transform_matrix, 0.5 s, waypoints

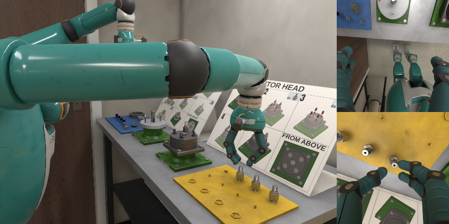R 605 -270 73, 0 1 -100, -48 88 1, 18, tips 0 -18 146, 12 17 147, -12 17 147. L 432 173 275, 0 0 -100, 0 -100 0, 126, tips 0 75 145, 12 -74 147, -12 -74 147. Base. Camera 109 -726 355, 48 85 -23, 87 -49 2
right matrix: -0.877 -0.480 0.001 0.605 -0.480 0.877 0.014 -0.270 -0.008 0.012 -1.000 0.073; gripper: 0.018; thumb: 0.000 -0.018 0.146; index: 0.012 0.017 0.147; middle: -0.012 0.017 0.147
left matrix: 1.000 0.002 0.001 0.432 0.002 -1.000 0.003 0.173 0.001 -0.003 -1.000 0.275; gripper: 0.126; thumb: 0.000 0.075 0.145; index: 0.012 -0.074 0.147; middle: -0.012 -0.074 0.147
base: 0.000 0.000 0.000

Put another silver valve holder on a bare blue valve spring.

right matrix: -0.877 -0.480 0.009 0.606 -0.480 0.877 0.012 -0.267 -0.013 0.007 -1.000 0.053; middle: -0.012 0.016 0.146
left matrix: 1.000 0.002 0.000 0.432 0.002 -1.000 0.003 0.173 0.000 -0.003 -1.000 0.275
